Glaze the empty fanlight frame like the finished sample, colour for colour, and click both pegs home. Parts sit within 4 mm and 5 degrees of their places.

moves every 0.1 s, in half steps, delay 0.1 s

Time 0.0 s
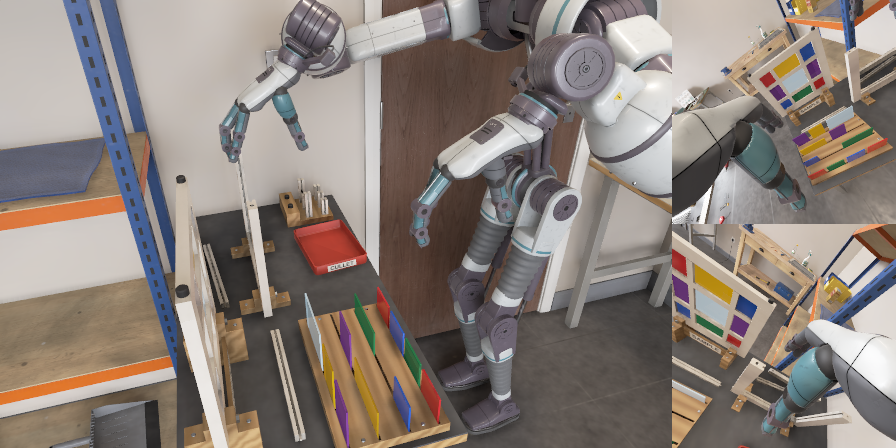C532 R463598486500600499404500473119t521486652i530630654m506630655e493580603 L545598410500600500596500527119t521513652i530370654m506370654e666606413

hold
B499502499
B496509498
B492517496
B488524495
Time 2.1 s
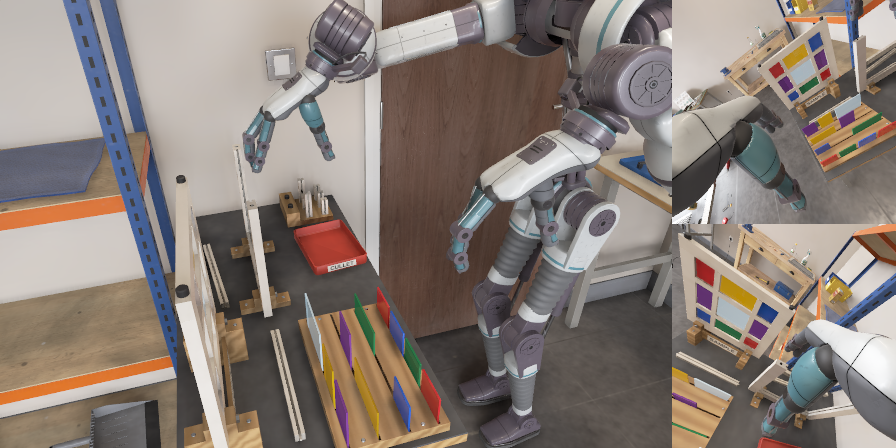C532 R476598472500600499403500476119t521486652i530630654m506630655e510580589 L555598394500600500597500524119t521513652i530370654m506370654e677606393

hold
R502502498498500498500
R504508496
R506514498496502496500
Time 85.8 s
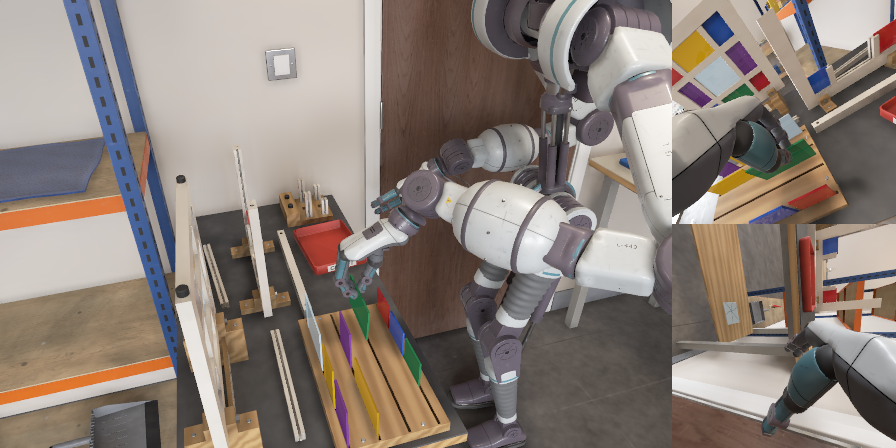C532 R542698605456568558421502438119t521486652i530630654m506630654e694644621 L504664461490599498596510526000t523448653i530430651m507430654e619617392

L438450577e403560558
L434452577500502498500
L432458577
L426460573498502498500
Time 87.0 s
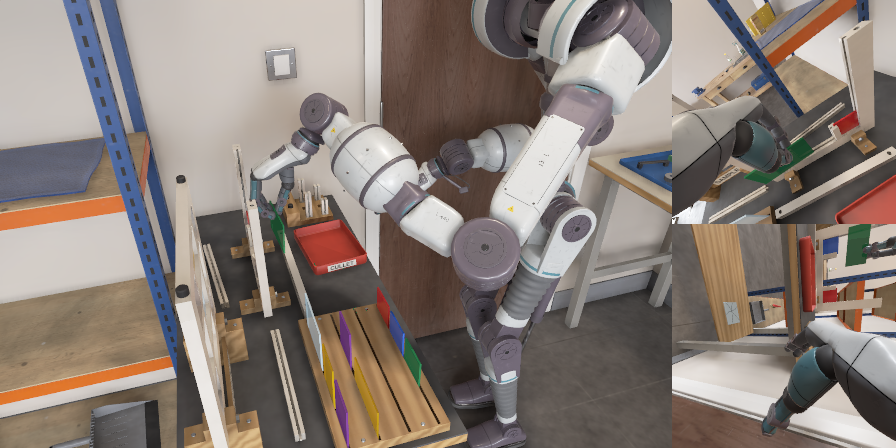C532 R542699605456568558421502438119t521486652i530630654m506630654e694645621 L455642507496600499597504523000t523449653i530430651m504432654e556629437

L431512547
L451524527500502500500
L474532509
L490526498
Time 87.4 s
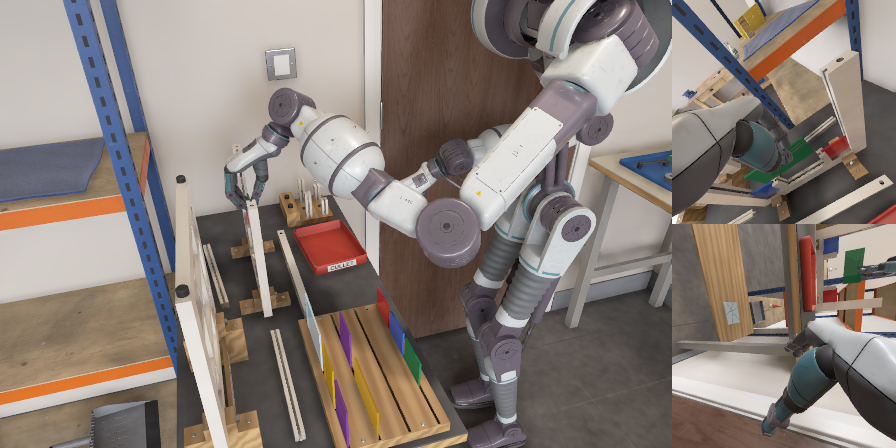C532 R542699605456568558421502438119t521486652i530630654m506630654e694645621 L442646516499600498598501521000t523449653i530430651m504432654e549629447

L498512496
L500504498
hold
hold
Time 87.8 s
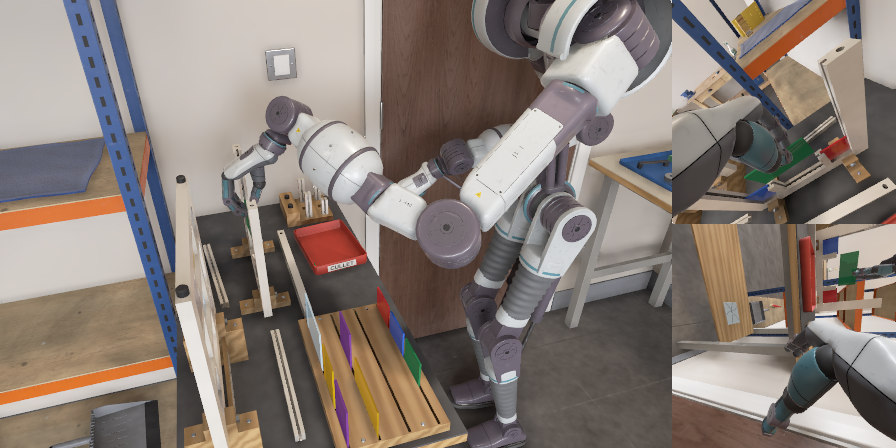C532 R542699605456568558421502438119t521486652i530630654m506630654e694645621 L442648515498600499598502521000t523449653i530430651m504432654e550629446

hold
hold
L502504500502506496500
L504508502504512492500
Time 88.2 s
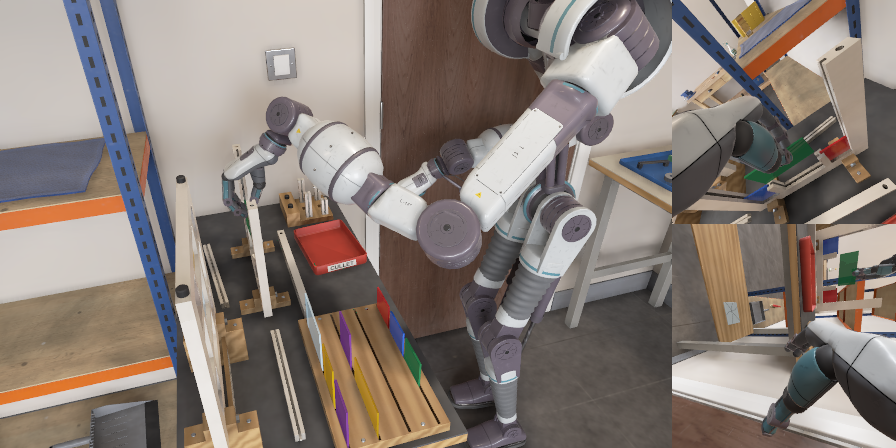C532 R542699605456568558421502438119t521486652i530630654m506630654e694645621 L442649515499600499598501519000t523449653i530430651m504432654e550629446

L502510502504510494500
L500510502
L500508500
L500506500
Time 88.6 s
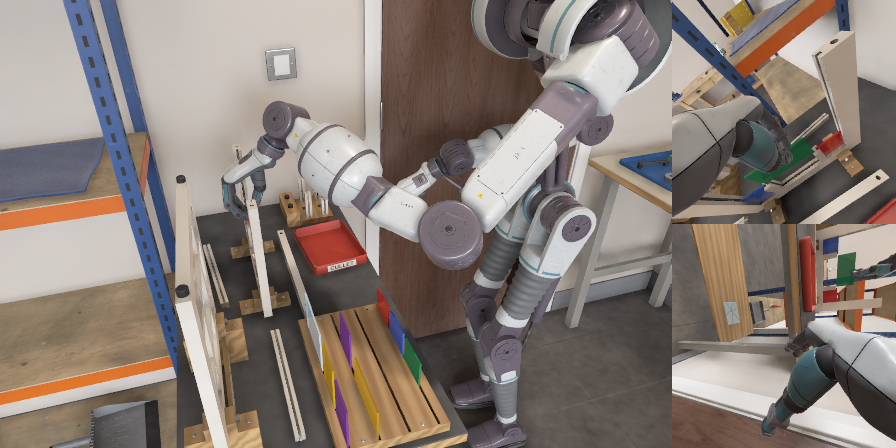C532 R542699605456568558421502438119t521486652i530630654m506630654e694644621 L442651516502600501599498515000t523449653i530430651m504432654e551630446

L500506500
L500506498502500500500
L500506498
L500506498502500500500
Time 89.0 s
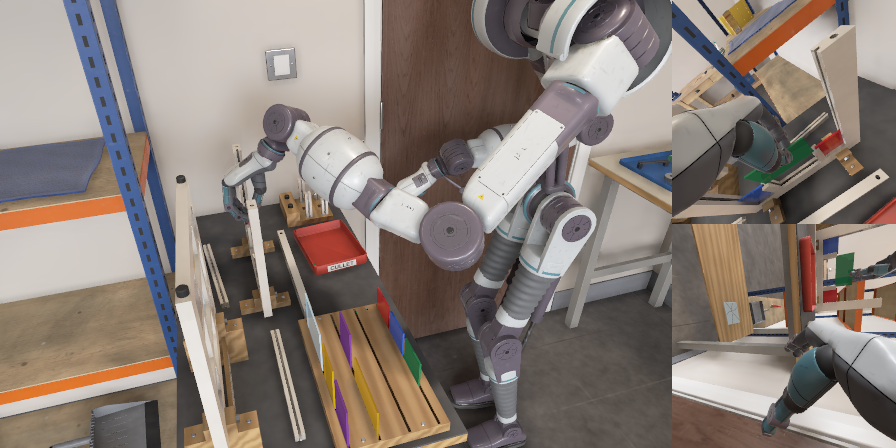C532 R542699605456568558421502438119t521486652i530630654m506630654e694645621 L442652515502600502599498515000t523449653i530430651m504432654e551630445

hold
L500502500
hold
hold
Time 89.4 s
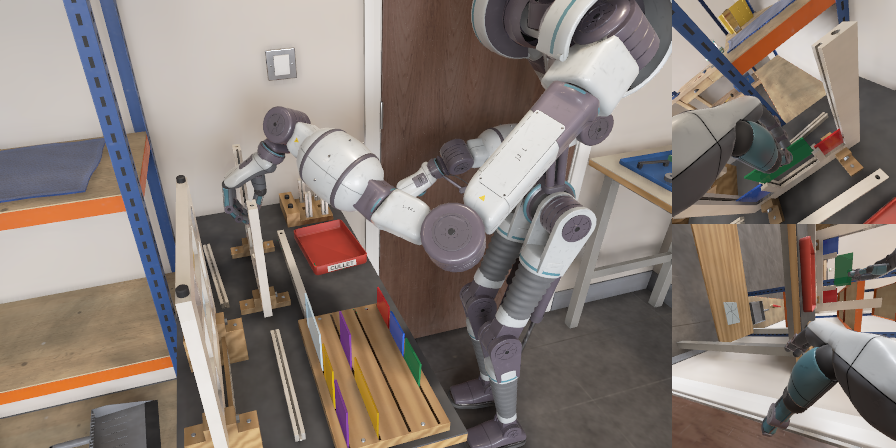C532 R542699605456568558421502438119t521486652i530630654m506630654e694645621 L442653516502600503599498515000t523449653i530430651m504432654e552631445

hold
L500510500
L500522500502498500500e506506494
L500540498e512512496
L498550498e516516500
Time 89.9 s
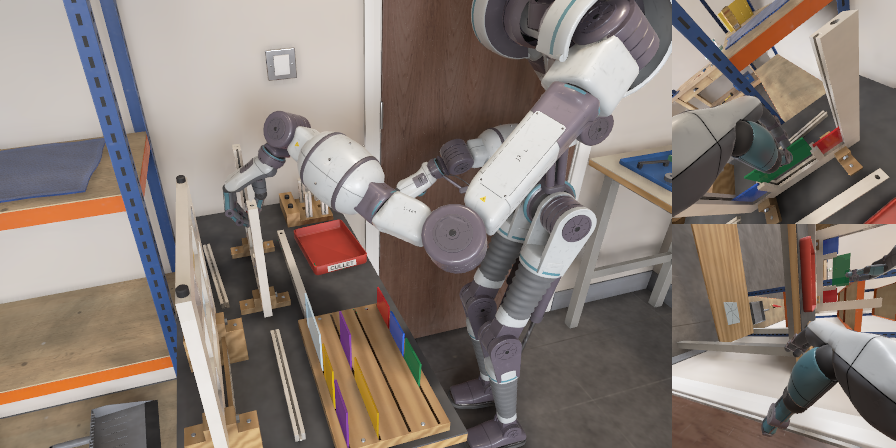C532 R542699605456568558421502438119t521486652i530630654m506630654e694644621 L442658515502600504599498516000t523449653i530430651m504432654e553632445

L500544500e514514502
L502532500
L500518500
L500512500
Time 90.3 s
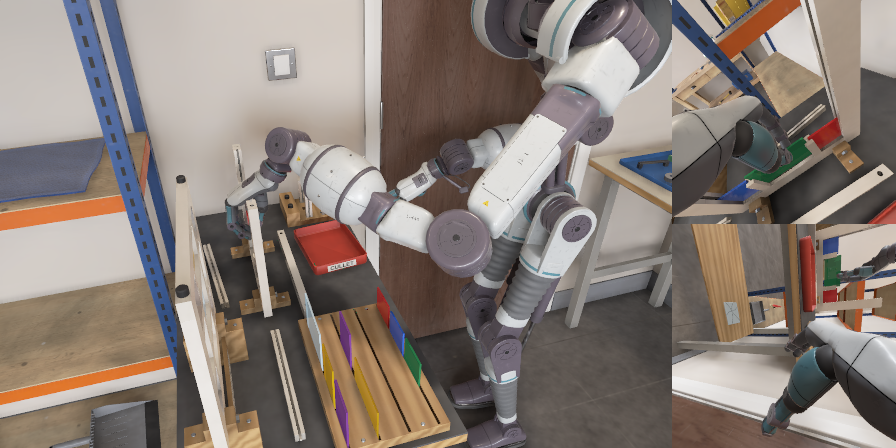C532 R542699605456568558421502438119t521486652i530630654m506630654e694645621 L442665515502600503599498516000t523449653i530430651m504432654e555634446

L500510500
L500508500
L500508500
L502508500
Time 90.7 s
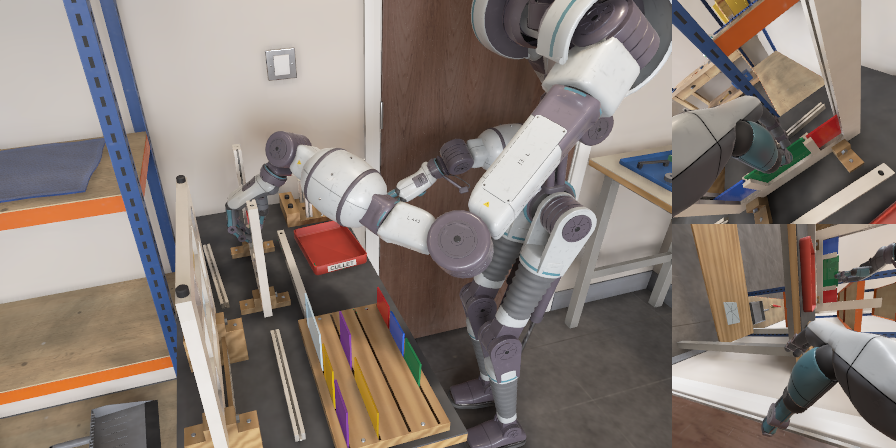C532 R542699605456568558421502438119t521486652i530630654m506630654e694645621 L442668515502600504599498516000t523449653i530430651m504432654e556635446

hold
L500502500
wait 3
Lt501511500i500493500m500492500
Lt503509499i499493499m501492499
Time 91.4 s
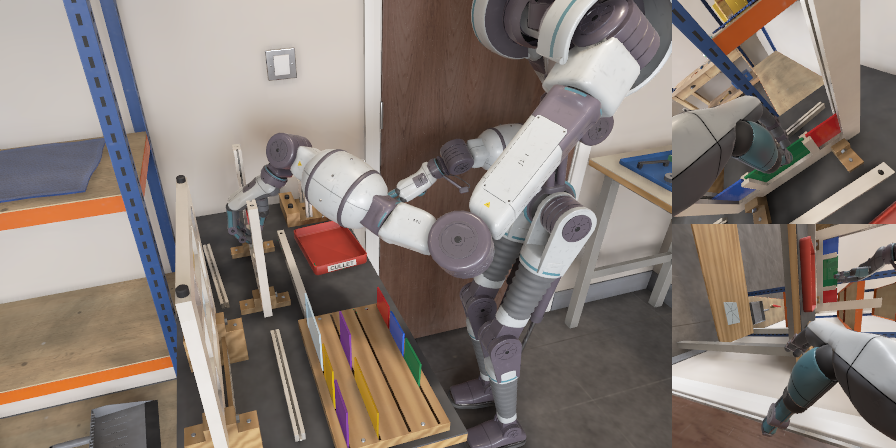C532 R542699605456568558421502438119t521486652i530630654m506630654e694644621 L442668515502600504599498516000t523449653i530430651m504432654e556635446

Lt504508498i498493499m501492499
Lt500514500i499493499m501492499
Lt497512501i500490502m500490501
Lt496509502i501495503m500493502
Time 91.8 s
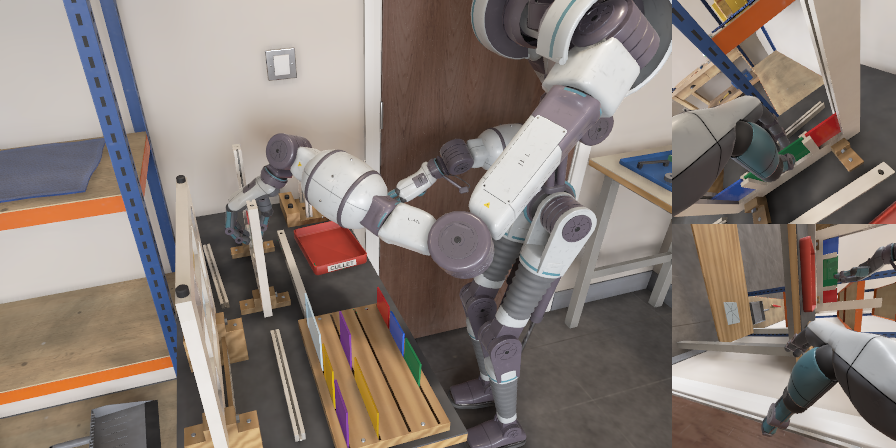C532 R542699605456568558421502438119t521486652i530630654m506630654e694645621 L442668515502600504599498516020t525462652i529421650m505422652e556635446

Lt497503501i501500502
Li501502502
Li500499501
Li500498501
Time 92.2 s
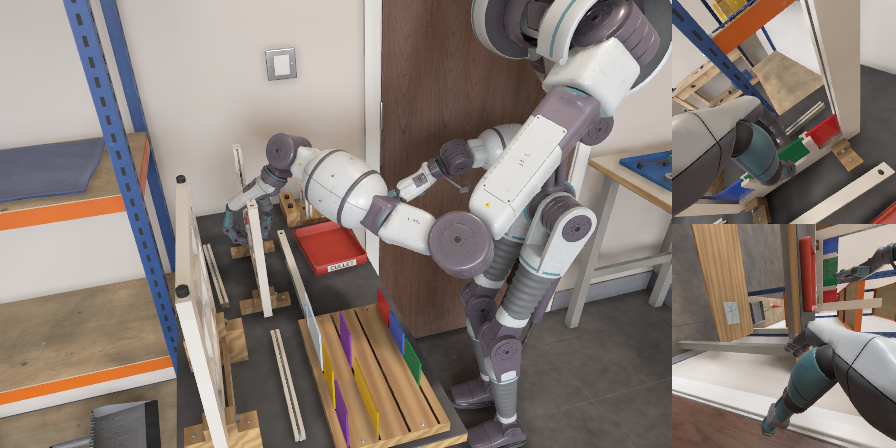C532 R542699605456568558421502438119t521486652i530630654m506630654e694644621 L442668515502600504599498516031t522468653i530417654m505416654e556635446

Li500499501
hold
L500498500
L500486500
L498472500
L492456500502498502500
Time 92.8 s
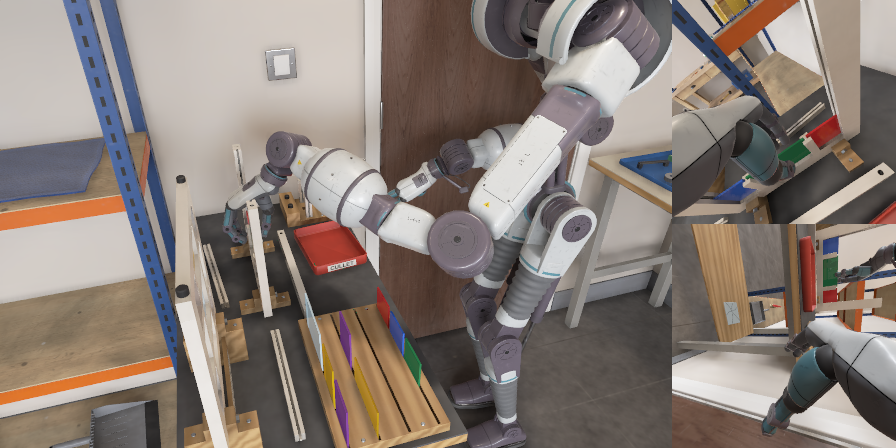C532 R542699605456568558421502438119t521486652i530630654m506630654e694644621 L442665515501600503599498516031t522468653i530416655m505416654e555635446

L484454498504494502500
L464476493506488500500
L442506491508484500500e473488525
L428534493508482502500
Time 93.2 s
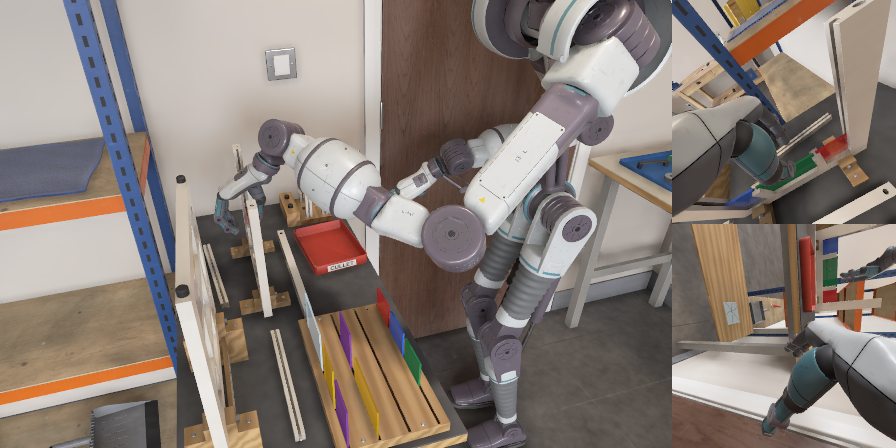C532 R542699605456568558421502438119t521486652i530630654m506630654e694644621 L435660514500600508597498523031t522468653i530416655m505416654e551632449

L424554490508480504500
L428570491506484504500
L436574491506488504500
L450572491504492504500
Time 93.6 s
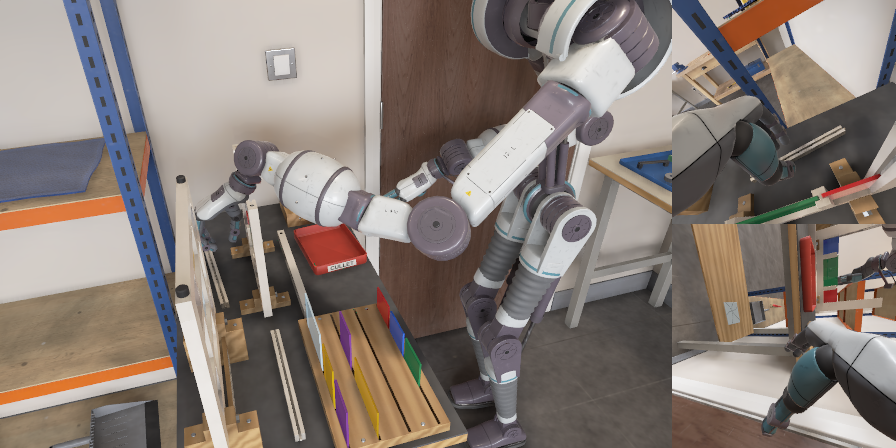C532 R542699605456568558421502438119t521486652i530630654m506630654e694645621 L419673512498599513594497534031t522468653i530416655m505416654e546632459

L466570493502494502500
L484556498
L496538498e504506504
L500522500e504502498
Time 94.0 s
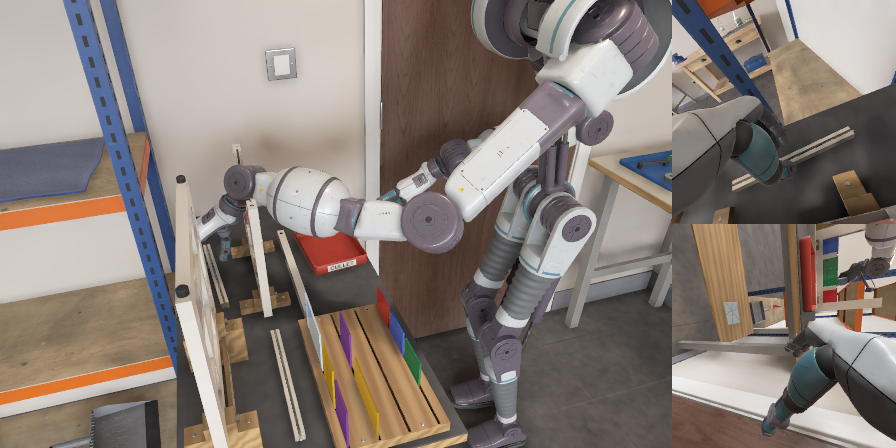C532 R542699605456568558421502438119t521486652i530630654m506630654e694645621 L414685512497599515593497537031t522468653i530416655m505416654e545633463

L500510498
L500504500
hold
hold
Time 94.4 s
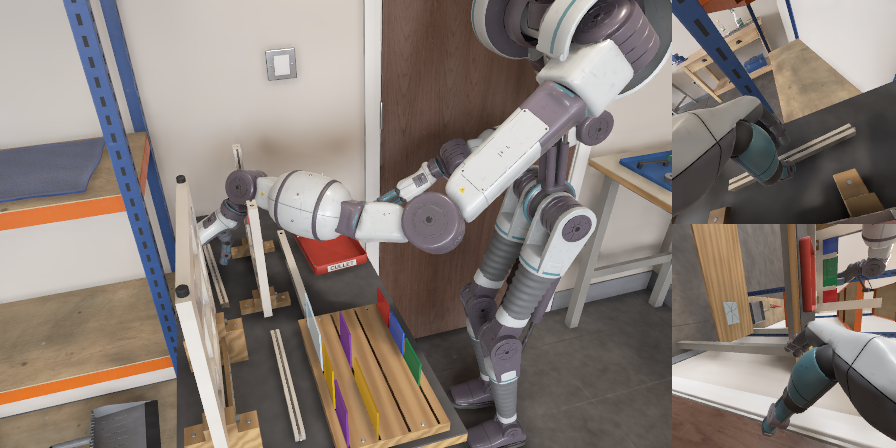C532 R542699605456568558421502438119t521486652i530630654m506630654e694644621 L414687511497599514593498537031t522468653i530416655m505416654e546634463

hold
hold
hold
L500512500500500502500
L500522500498500504500
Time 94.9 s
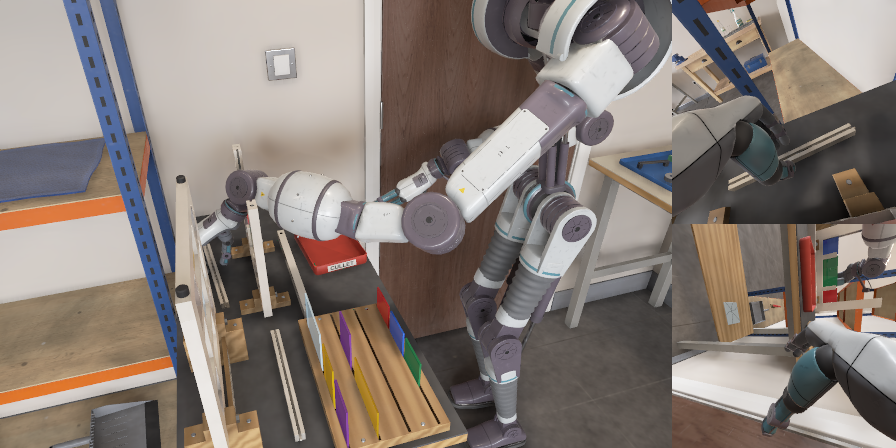C532 R542699605456568558421502438119t521486652i530630654m506630654e694645621 L414687511496599514593498537031t522468653i530416655m505416654e546634463

L500530502
L498524502
L500516500
hold
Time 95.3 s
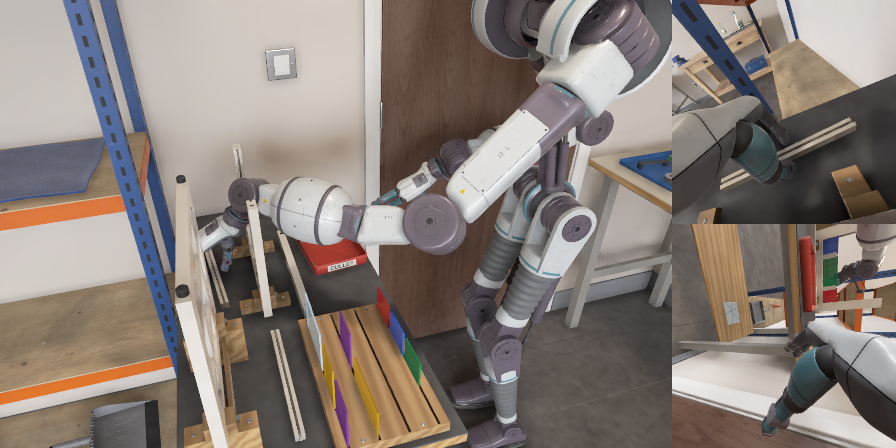C532 R542699605456568558421502438119t521486652i530630654m506630654e694644621 L414693512495599513593499537031t522468653i530416655m505416654e547635465

hold
hold
Lt499491500i500508500m501509500
Lt500484499i500509500
Lt500483499m500508500
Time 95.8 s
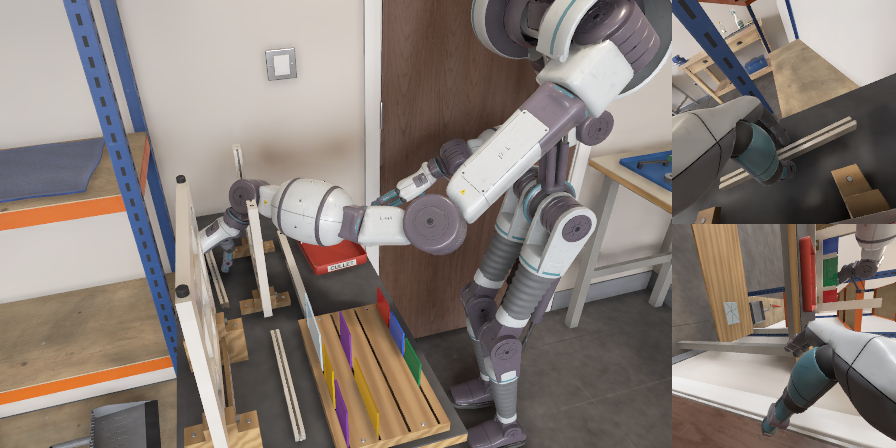C532 R542699605456568558421502438119t521486652i530630654m506630654e694645621 L414693511495599513593500537023t521464653i530420655m506420655e547635465

Lt501486499m500504500
Lt502480496i500506499m500506499
Lt502476494i500509498m500509498
Lt502472491i499512497m500512496
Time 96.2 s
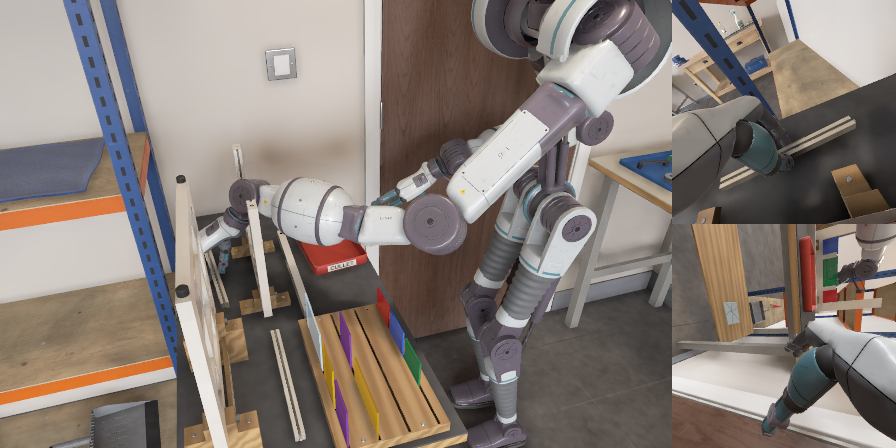C532 R542699605456568558421502438119t521486652i530630654m506630654e694644621 L414692512495599513593500537014t522456654i530421656m506422656e547635465

Lt502471490i499515495m500516494
Lt501471490m501517493
hold
hold
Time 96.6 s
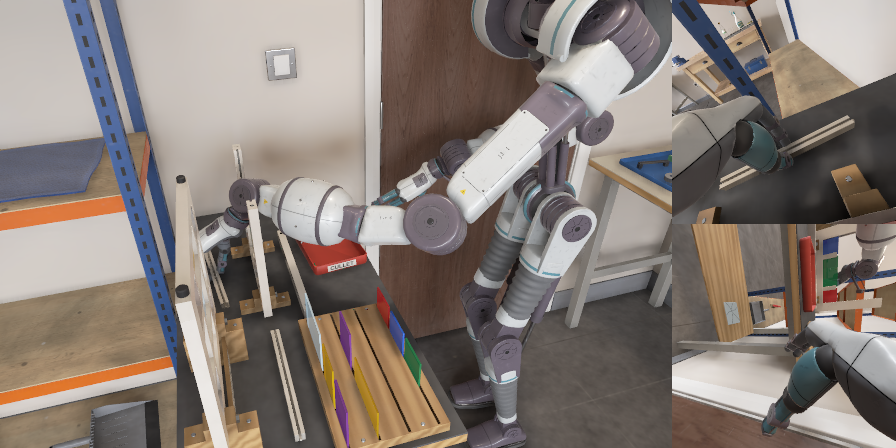C532 R542699605456568558421502438119t521486652i530630654m506630654e694644621 L414692512495599513593500537013t521455655i529422656m505422656e547635465

L500486498
L500468498
L500442500
L506426502502500500500
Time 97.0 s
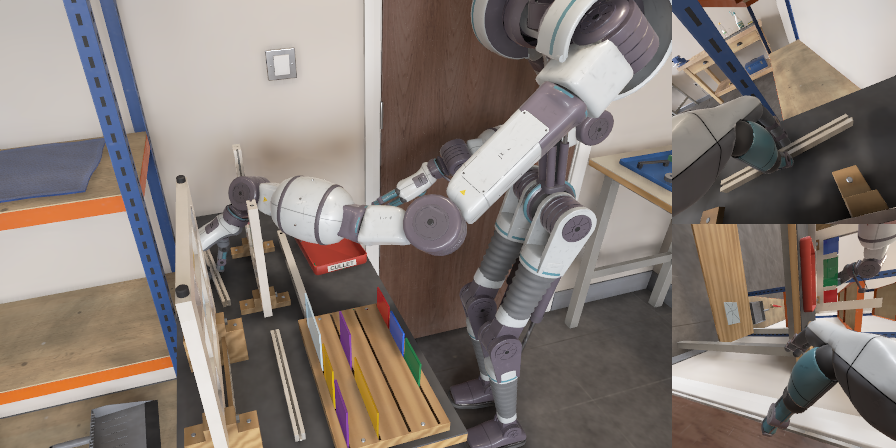C532 R542699605456568558421502438119t521486652i530630654m506630654e694645621 L414688511495599513593500537013t521455655i529422656m505423656e546634463

L516410500502502500500e497484468
L524400498502502500500e499482462
L526396499504502500500e499482464
L528396499504504500500e497480470
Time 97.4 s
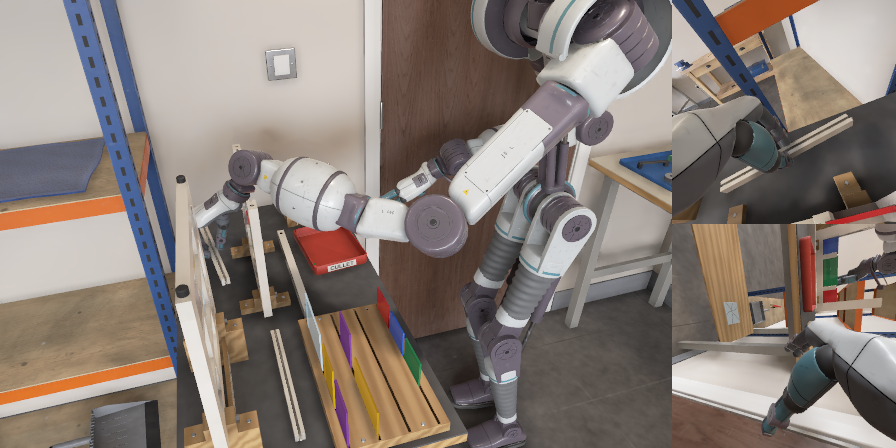C532 R542699605456568558421501438119t521486652i530630654m506630654e694645621 L418668512494599515593500536013t521455655i529422656m505423656e546631456

L528396501504504500500e495480472
L526392501e490476476
L528396499504502498500e488474480
L528394501504504498500e486472482
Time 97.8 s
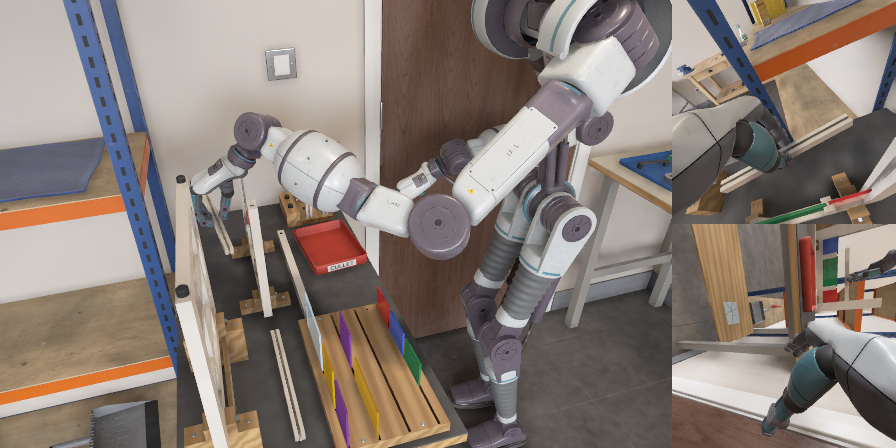C532 R542699605456568558421502438119t521486652i530630654m506630654e694644621 L424645512493598517594500534013t521455655i529422656m505423656e545627450

L530396499504504500500e488472482
L534398497506504500500e490474480
L542398495508506500500e494478476
L546404493508506502500e499482474
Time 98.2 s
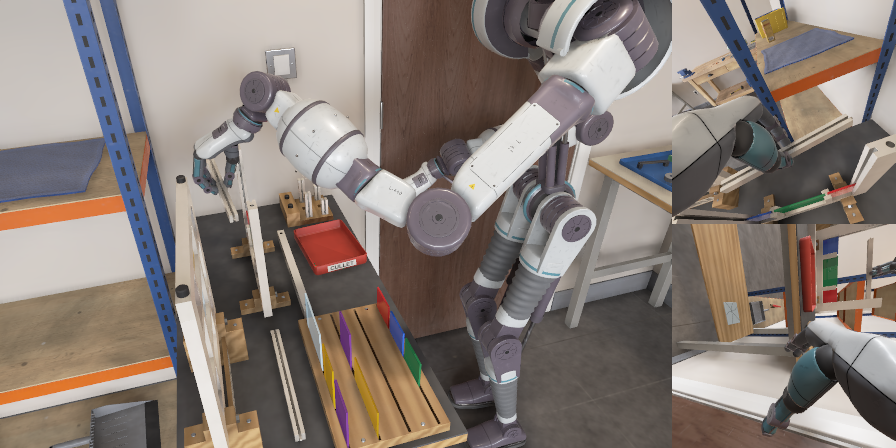C532 R542699605456568558421502438119t521486652i530630654m506630654e694644621 L431623512493597522595500532013t521455655i529422656m505423656e544622446

L546416491508506502500
L542428491510506500500
L534460493508506500500
L524490492506504500500
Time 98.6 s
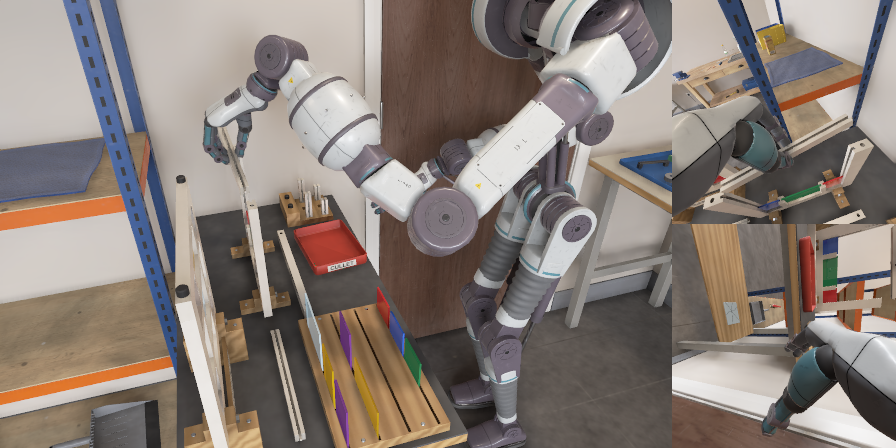C532 R542699605456568558421502438119t521486652i530630654m506630654e694645621 L441606510492596528596500527013t521455655i529422656m505423656e545620441

L512516494
L504524498
L500522502
L498512502
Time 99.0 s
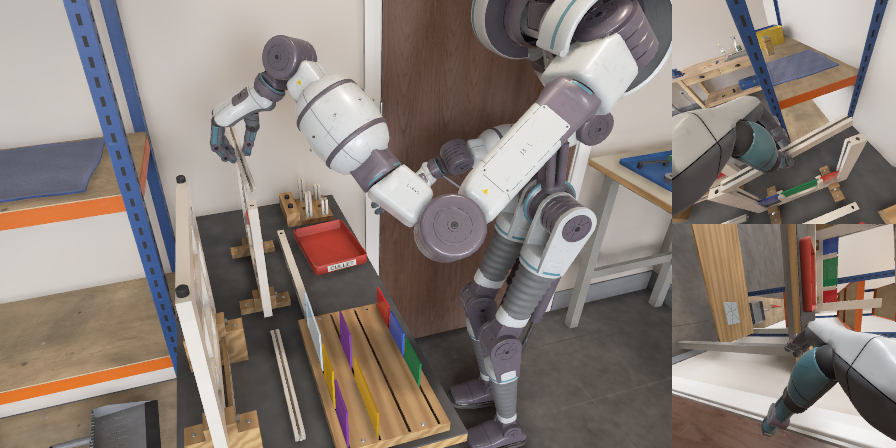C532 R542699605456568558421502438119t521486652i530630654m506630654e694644621 L443609510492595530596500526013t521455655i529421656m505423656e548623440

L500504500
hold
hold
hold
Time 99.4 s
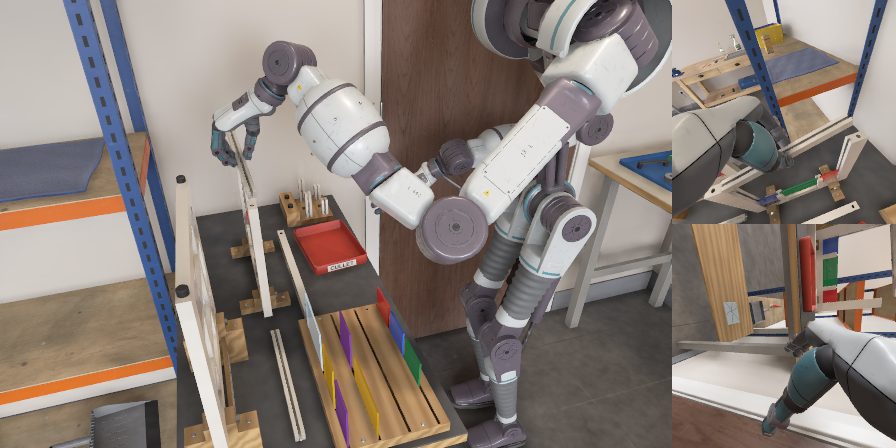C532 R542699605456568558421502438119t521486652i530630654m506630654e694645621 L443610510492595530596500526013t521455655i529421656m505423656e548623440

hold
L502504502500508500500
L504508502500512500500
L504508500500508500500
L502506500500504500500
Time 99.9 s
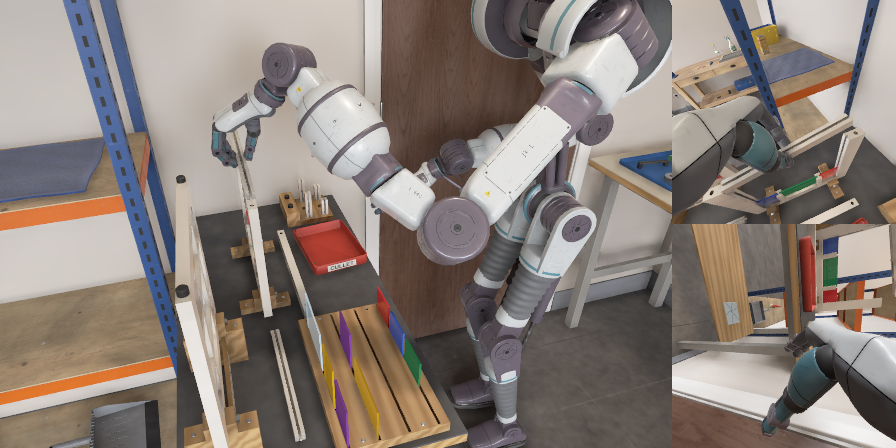C532 R542699605456568558421502438119t521486652i530630654m506630654e694644621 L444612510494595530598500521013t521455655i529421656m505423656e549623439

L500506500
L500508500
L500508500
L500508500
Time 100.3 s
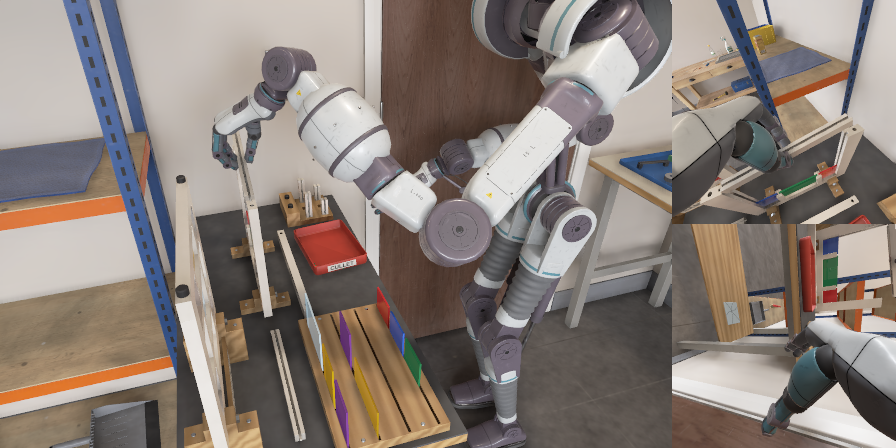C532 R542699605456568558421502438119t521486652i530630654m506630654e694644621 L444613510494595530598500520013t521455655i529421656m505423656e550624439

L500506500
hold
hold
hold
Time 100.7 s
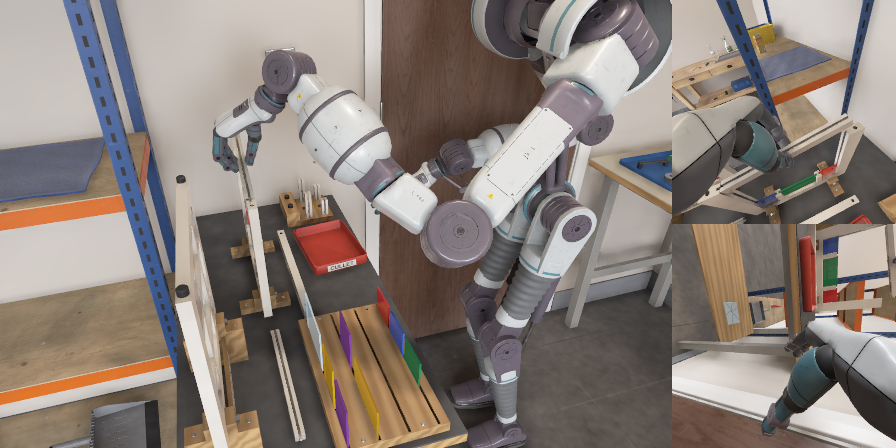C532 R542699605456568558421502438119t521486652i530630654m506630654e694644621 L444614510494595530598500520013t521455655i529421656m505423656e550624439

hold
L500516498
L500532498
L500540498
L500534498
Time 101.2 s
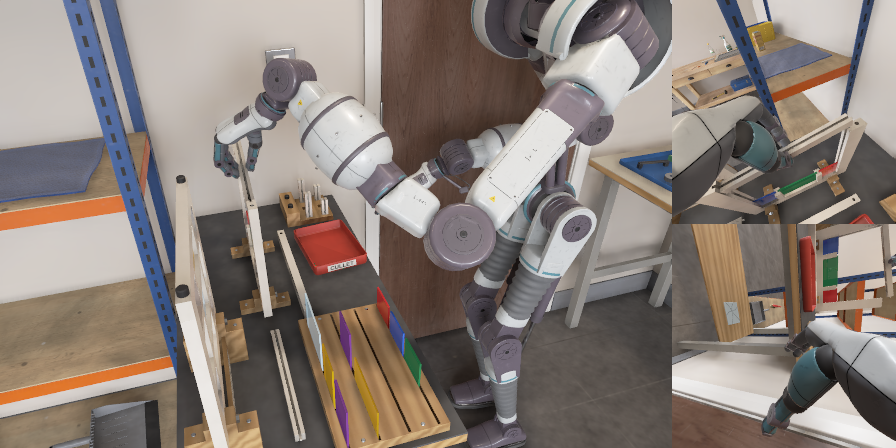C532 R542699605456568558421502438119t521486652i530630654m506630654e694644621 L444619510494595530598499520013t521455655i529421656m505423656e552627439

L500526498
L500516500
L500508500
L502508500
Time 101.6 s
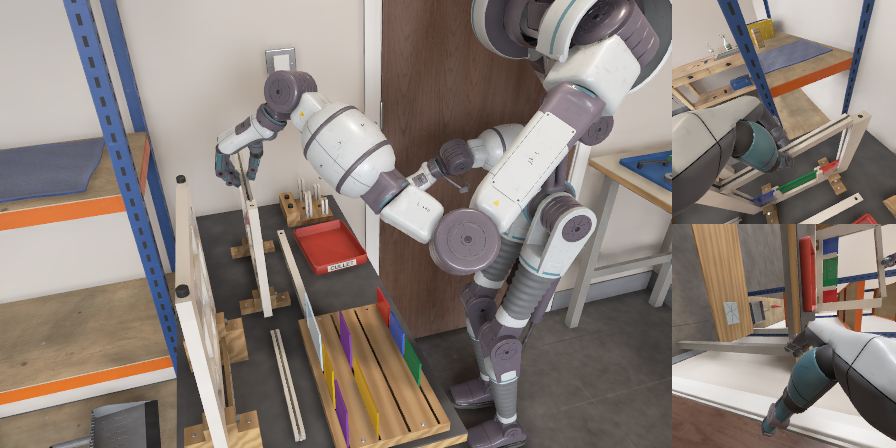C532 R542699605456568558421502438119t521486652i530630654m506630654e694645621 L444624509494595530598500520013t521455655i529421656m505423656e554629439

L500508500
L500508500
L500508500
L500508500
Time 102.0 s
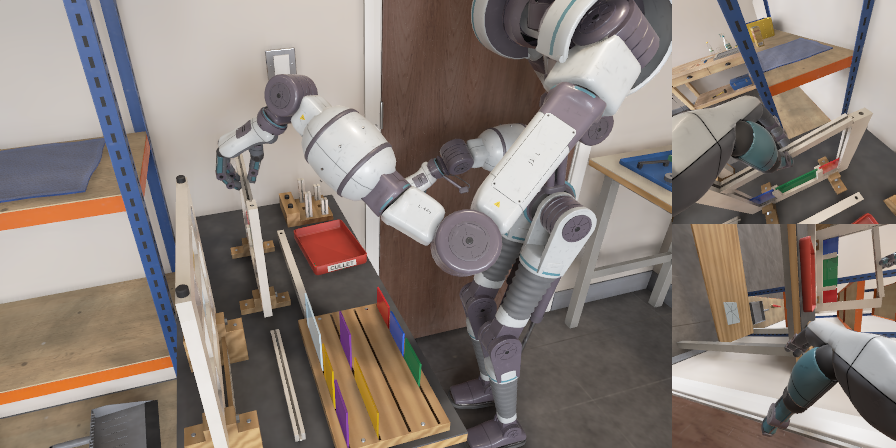C532 R542699605456568558421502438119t521486652i530630654m506630654e694644621 L444626509494595530598499520013t521455655i529421656m505423656e555630439

hold
hold
hold
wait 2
L500512500
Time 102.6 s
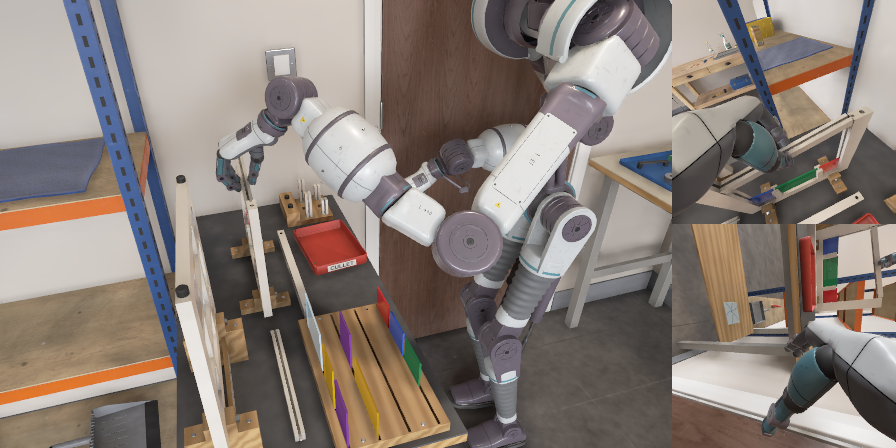C532 R542699605456568558421502438119t521486652i530630654m506630654e694644621 L444626509494595530598500520013t521455655i529421656m505423656e555630439

L500530500e508506496
L502554500498500498500e518514496
L500568500e522522500
L500578502498500500500e526526503
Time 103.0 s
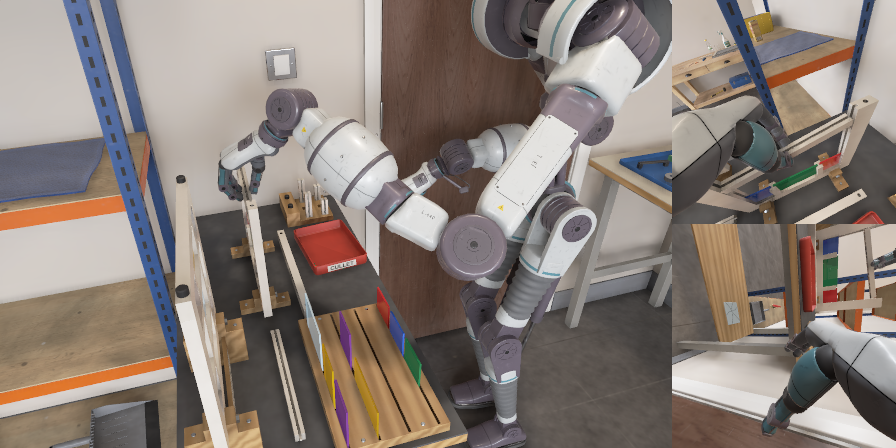C532 R542699605456568558421502438119t521486652i530630654m506630654e694645621 L444636509495596529598499520013t521455655i529421656m505423656e559633438

L502582502498500500500
L500570502494500500500
L500564502492500498500
L500550504490500498500
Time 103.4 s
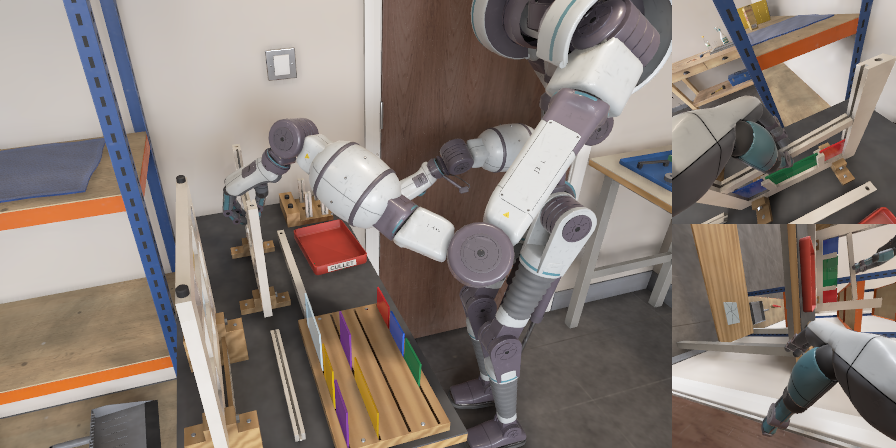C532 R542699605456568558421502438119t521486652i530630654m506630654e694645621 L444652510496597526598499520013t521455655i529421656m505423656e563637440

L500536504486500498500
L500524506486500498500
L500520504490500498500
L500518504492500498500
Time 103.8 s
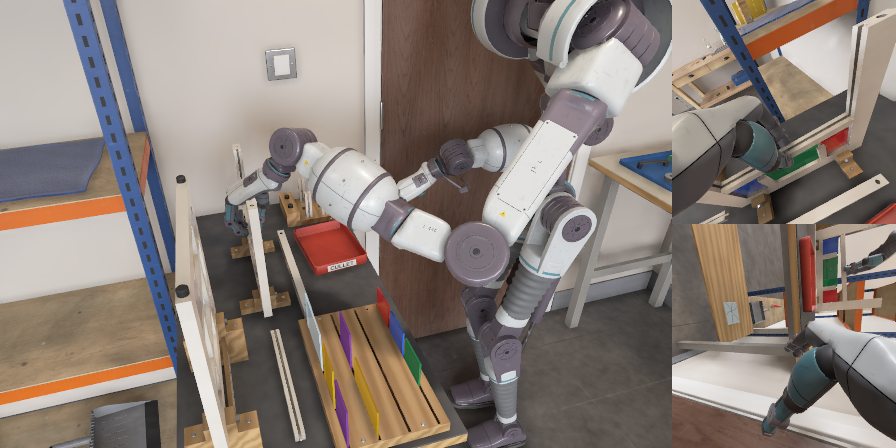C532 R542699605456568558421502438119t521486652i530630654m506630654e694645621 L444659510498598517598499520013t521455655i529422656m505423656e562638442

L500516502
L500512502496500498500
L500510502
L500506502
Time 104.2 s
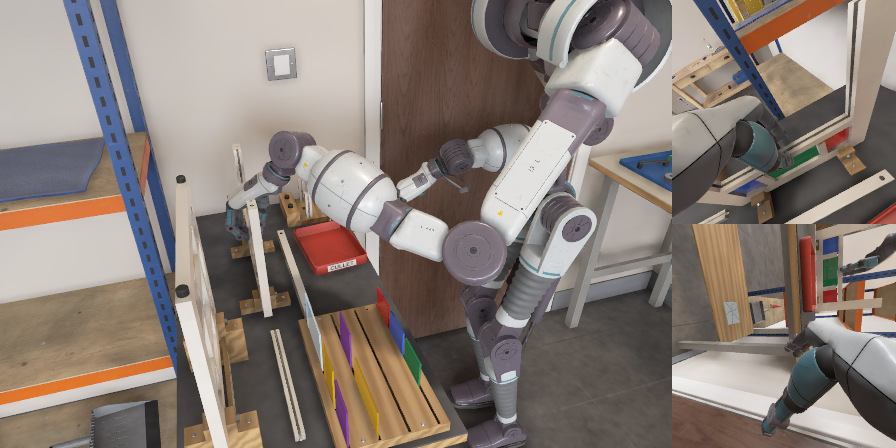C532 R542699605456568558421502438119t521486652i530630654m506630654e694644621 L444662510499599514598498520013t521455655i529421656m505423656e561638443

L500508502
L500506502
L500506502
hold
